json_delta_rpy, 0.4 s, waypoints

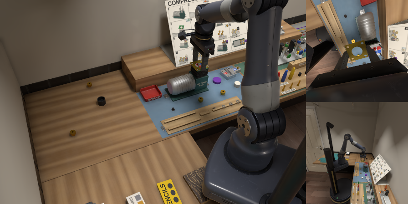R 357 -286 204, 0 0 -100, 77 -63 0, 57. Base. Camera 79 685 964, 32 -63 -71, -89 -46 1

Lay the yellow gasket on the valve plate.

{"arm": {"position": {"x": 18.3, "y": -73.4, "z": 4.8}, "rotation": {"roll": -0.2, "pitch": -0.1, "yaw": 0.0}, "grip": 0.44}, "base": {"forward": -0.1, "left": -0.1, "turn_left": 0.0}}
